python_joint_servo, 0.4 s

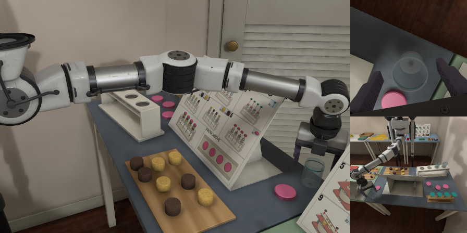R joints 0 91 101 45 95 81 101, 921 -237 70, 19 12 -98, 54 -84 0, 83. Torso joints 608. Base. Camera 268 -636 550, 43 78 -45, 88 -48 0
arm.servo_j([0.008, 1.583, 1.754, 0.779, 1.651, 1.406, 1.761])
arm.gripper.move(0.083)
torso.move(0.608)
base.move(0.000, 0.000, 0.000)

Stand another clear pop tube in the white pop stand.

arm.servo_j([0.021, 1.563, 1.762, 0.761, 1.657, 1.389, 1.759])
arm.gripper.move(0.043)
